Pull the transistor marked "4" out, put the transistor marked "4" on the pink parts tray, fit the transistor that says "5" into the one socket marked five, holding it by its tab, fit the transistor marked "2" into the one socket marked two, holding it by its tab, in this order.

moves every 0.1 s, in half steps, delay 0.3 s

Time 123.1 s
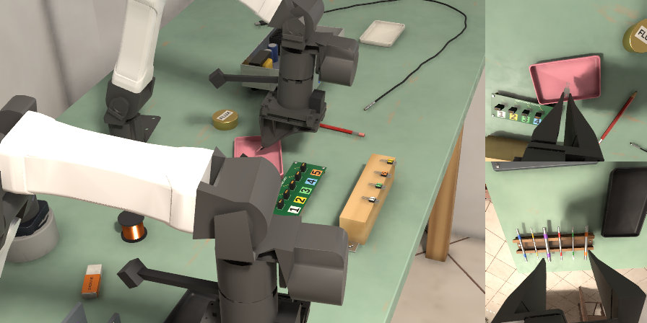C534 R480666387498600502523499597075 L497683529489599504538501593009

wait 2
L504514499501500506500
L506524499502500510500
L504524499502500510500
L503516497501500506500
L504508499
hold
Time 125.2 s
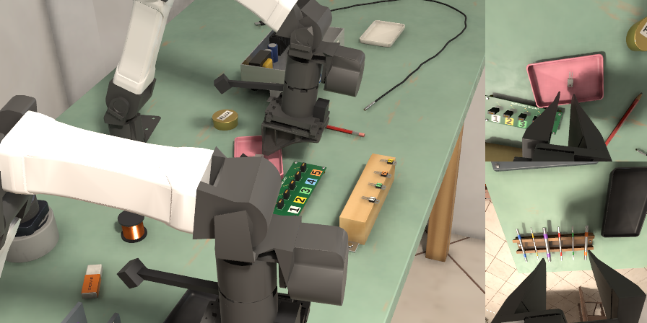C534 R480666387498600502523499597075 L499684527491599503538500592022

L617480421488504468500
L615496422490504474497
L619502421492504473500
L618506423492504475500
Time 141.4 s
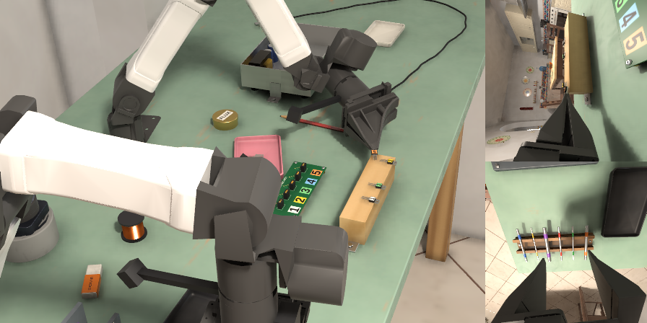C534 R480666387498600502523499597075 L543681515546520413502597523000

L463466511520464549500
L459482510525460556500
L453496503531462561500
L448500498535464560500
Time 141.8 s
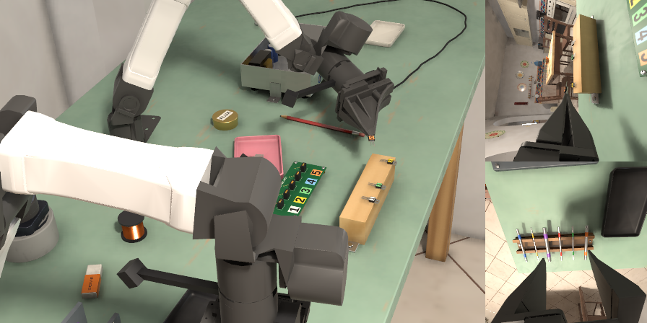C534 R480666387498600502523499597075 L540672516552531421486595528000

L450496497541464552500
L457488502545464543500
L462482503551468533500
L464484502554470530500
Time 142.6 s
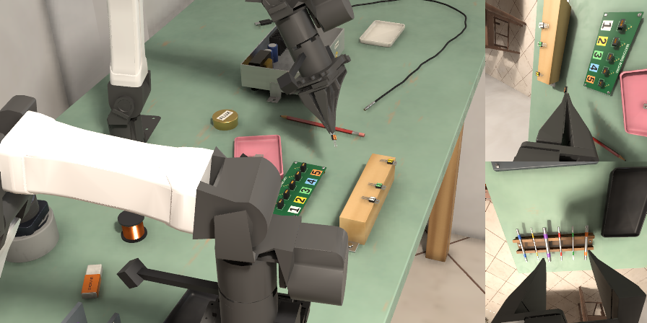C534 R480666387498600502523499597075 L523672517536592484418540542000

L467522501558494509500
L476528502545498508500
L488526501527500508500
L498522499514500507500
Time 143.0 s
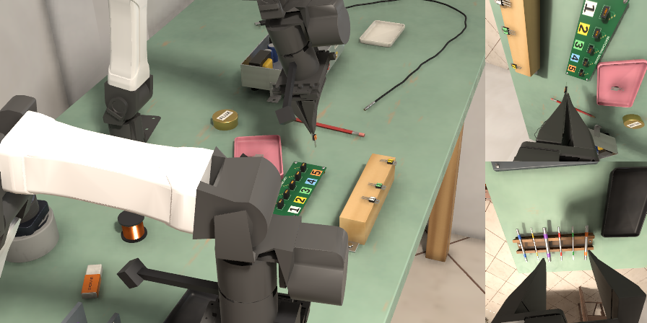C534 R480666387498600502523499597075 L515673518526592529411512544000

L502514500
hold
hold
hold
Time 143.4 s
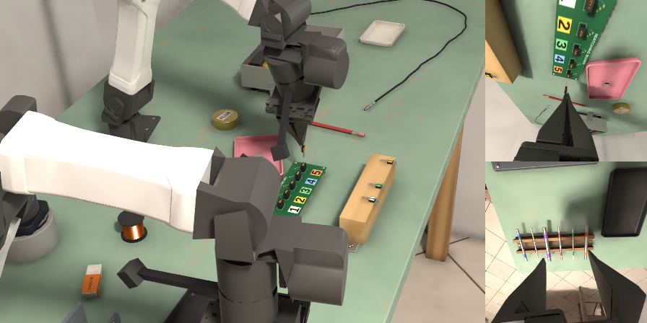C534 R480666387498600502523499597075 L512678518521588543411500545000

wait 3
L502508500502496500500
L502514501502494501500
hold
hold
L502504500500498500500
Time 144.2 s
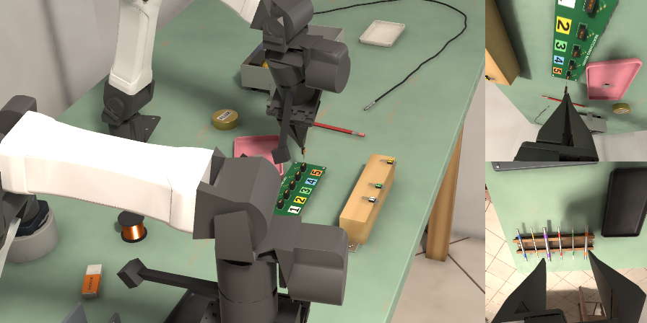C534 R480666387498600502523499597075 L512678518521588543410500543000

L502504500
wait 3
L500514500503500503500
L497524503504500507500
L497522505504500507500
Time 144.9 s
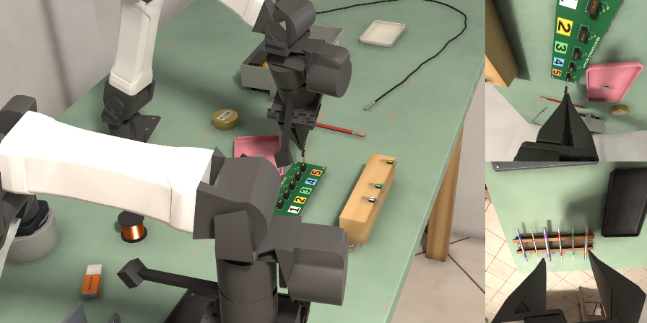C534 R480666387498600502523499597075 L512679518520588544409499542000

hold
hold
L499512502503500503500
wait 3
L494514501501504504500
L489520498501506504500
L484534500500506508500
L477546499499504513500
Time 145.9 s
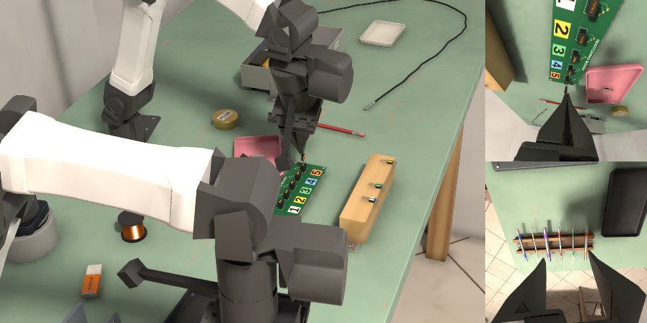C534 R480666387498600502523499597075 L512681518518588545410497543000

L471554499500502516500
L467556498500500518500
L467554500
hold
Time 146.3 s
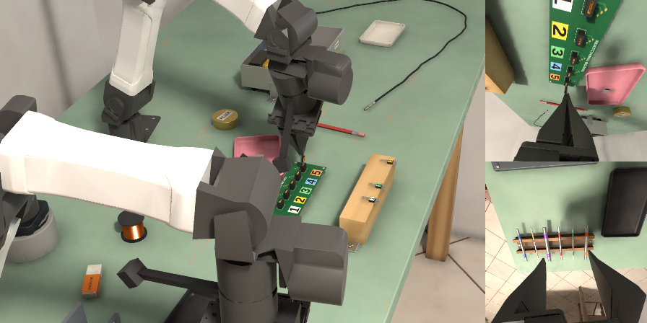C534 R480666387498600502523499597075 L512683518519588544411497545000

hold
hold
hold
L486522501500500508500
L502496501500500498500
L503492497499500496500
hold
L504492499
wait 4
L504492499500500498516
hold
hold
L503492497
hold
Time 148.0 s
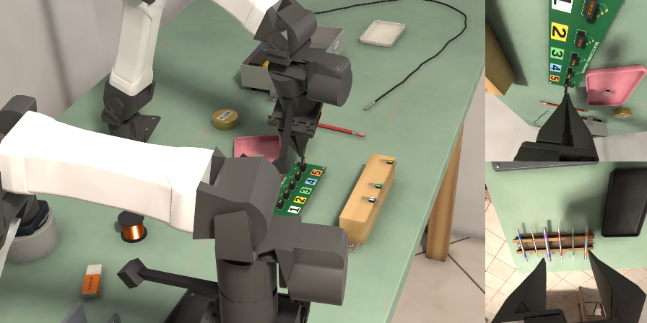C534 R480666387498600502523499597075 L512683519519588544411497545015

hold
L513468495494506491500
L525446492489516488500
L551440482483540498500
L576450474481564508500
L594466472484582512500
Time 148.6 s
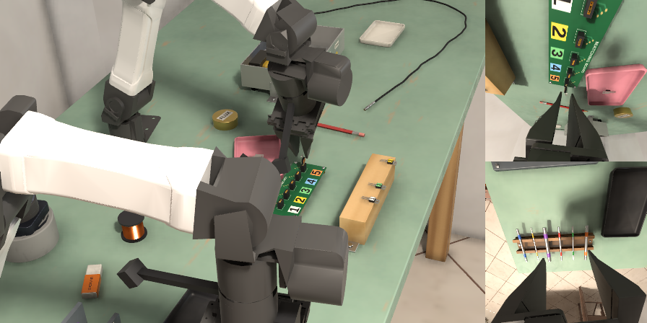C534 R480666387498600502523499597075 L513681518522588542412499547016

L592488472491592512503
L593502474496596509500
L593506474497596503500
L593506474497596497500
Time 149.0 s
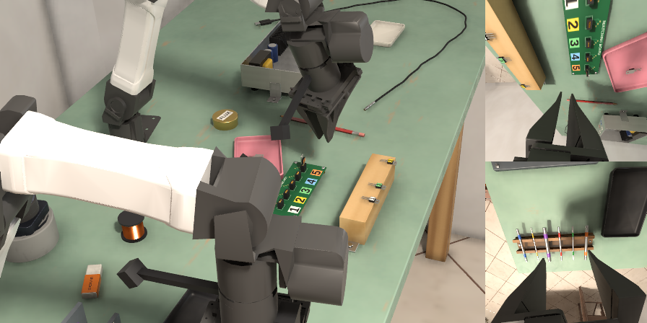C534 R480666387498600502523499597075 L526672514531593521442501581016

L591508475500594490500
L575516480502580489500
L558526486502558491500
L535532492501534498500
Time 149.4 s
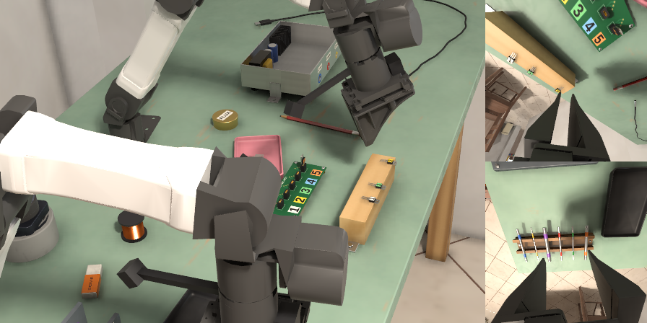C534 R480666387498600502523499597075 L543672509536593497506501600019

L518532498500514502500
L510522500
hold
hold
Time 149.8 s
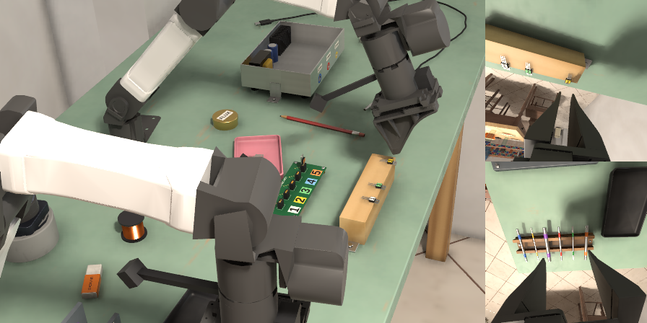C534 R480666387498600502523499597075 L551676506536592486540498592019

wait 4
L505522497499500502500
L503534493499500504500
L503534495499500506500
L501528498
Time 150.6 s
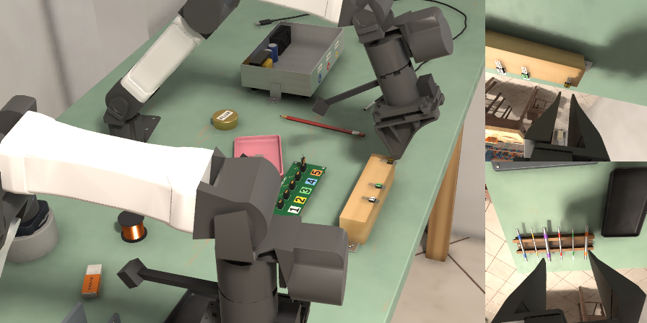C534 R480666387498600502523499597075 L551677506535593486540498592019

L501522494
L501516498
hold
hold
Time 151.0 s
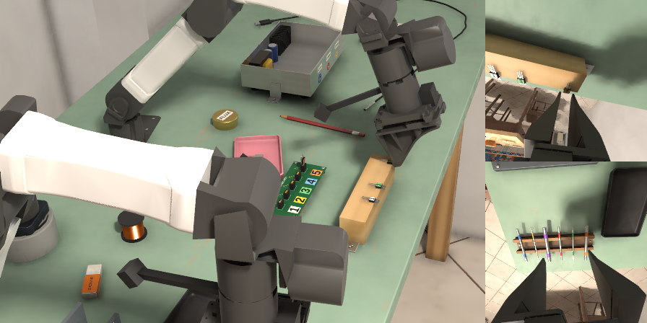C534 R480666387498600502523499597075 L552681506533593487540499591019

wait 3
L499518496497496505500
L497520497497494505500
L497518497499496504500
hold
hold
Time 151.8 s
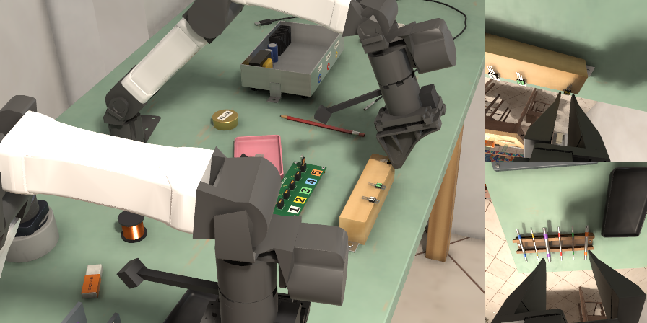C534 R480666387498600502523499597075 L552682506533593487539499592019

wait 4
L498514499499498504489
hold
L498512499
hold
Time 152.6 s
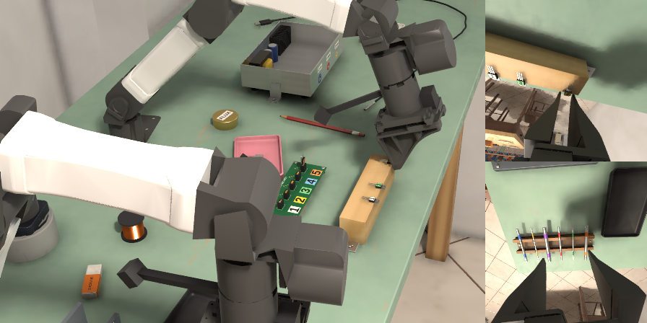C534 R480666387498600502523499597075 L552682506533593487538500593018

hold
L498512499500500502497
hold
hold
L500488498498504499500
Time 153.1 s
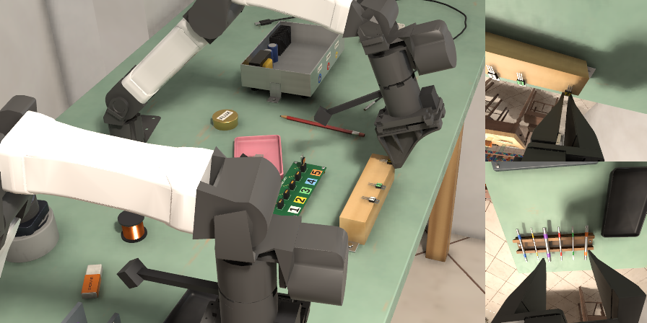C534 R480666387498600502523499597075 L552682505533593487538499592009

L496464491499514494500
L481452474503544493500
L467448456506574492500
L458454442508590492500
L453462439509594494500
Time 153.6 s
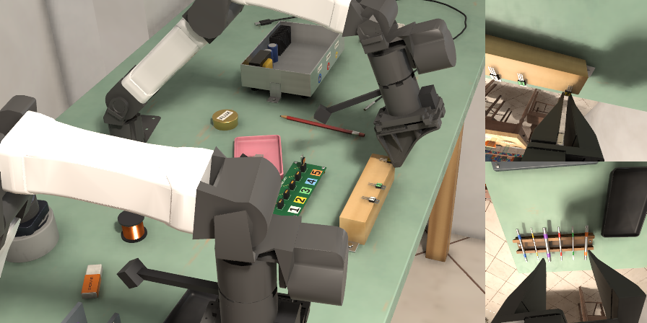C534 R480666387498600502523499597075 L550680504532594484549498587009

L449476442507594494500
L446484445505596497500
L446486445503596495500
L446490445501596496500
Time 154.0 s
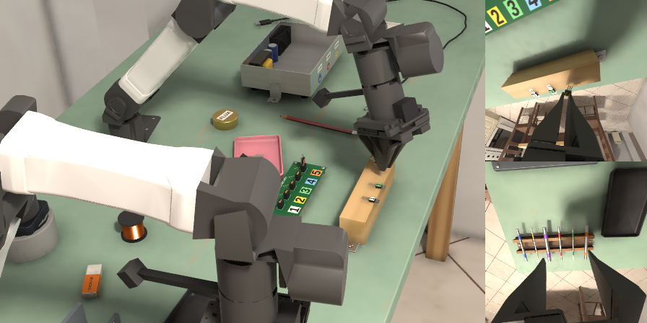C534 R480666387498600502523499597075 L542677493521594474591491541009

L444496445499596494500
L444496445495594495500
L442496446493594496500
L443498448488592494500
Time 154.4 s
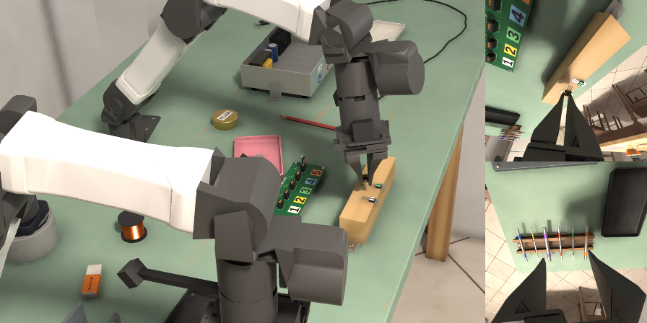C534 R480666387498600502523499597075 L533677483505594467596487477009

L449502457489578496500
L457506467491560498500
L471510480494536501500
L479516490499518504500
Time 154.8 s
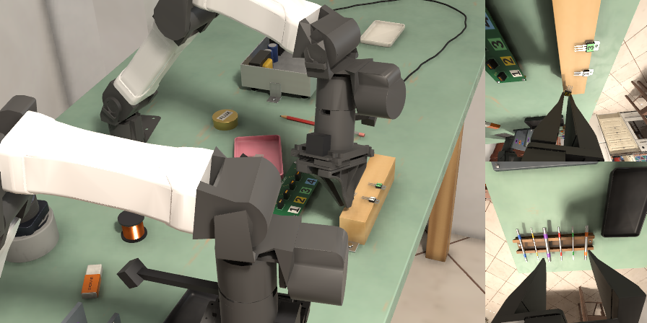C534 R480666387498600502523499597075 L524679473487593465566482427009

L487514497
L487514499501504506500
hold
hold
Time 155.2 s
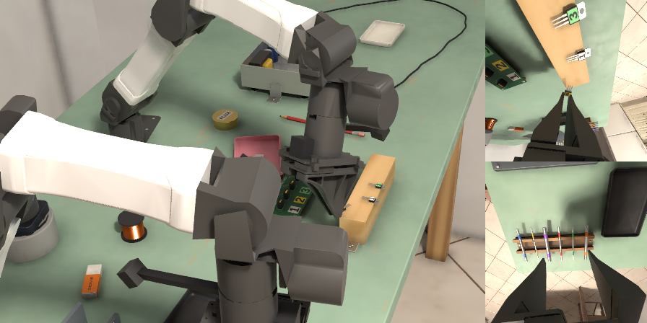C534 R480666387498600502523499597075 L522679470482592465553479418009

hold
L489514498
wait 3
L496520499501498506500
L501524498503494505500
L501524496503494505500
L505520497501494504500
hold
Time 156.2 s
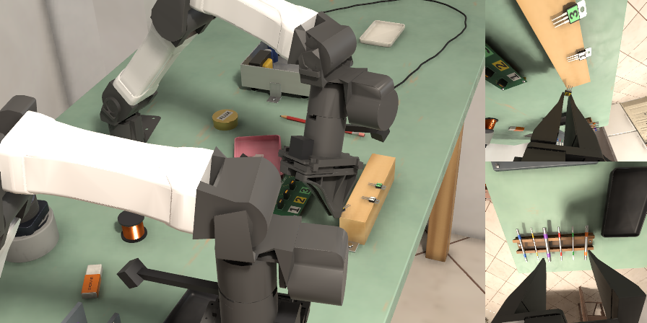C534 R480666387498600502523499597075 L522680471482592465554480419009

hold
hold
hold
hold
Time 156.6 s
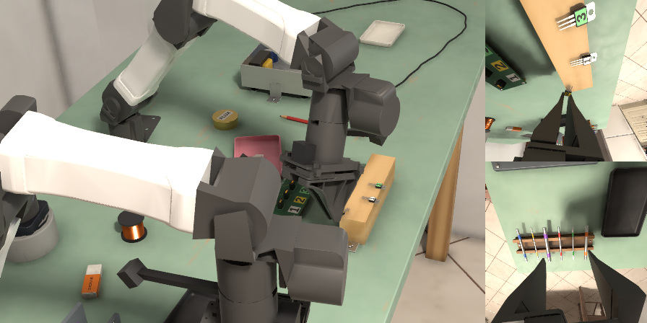C534 R480666387498600502523499597075 L521681470481592465557481420009

hold
hold
L504514491498500500500
L506514488
hold
hold
hold
L506514490496500501500
hold
hold
hold
L508514484496500499500
L510514481493500497500
hold
L512514483
hold
hold
hold
hold
hold
L513514478491502498500
L515514476491502496500
L514514474
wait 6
L518514473488502494500
L520514471
L519514467
L522514470486502495500
hold
hold
hold
hold
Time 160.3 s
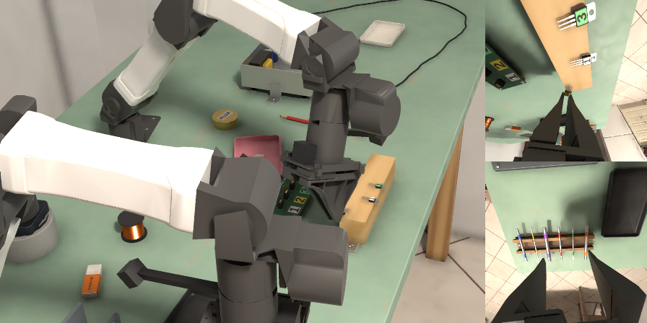C534 R480666387498600502523499597075 L523681470482591463557479421009

hold
hold
L495524503505502505500
L489528515512502506500
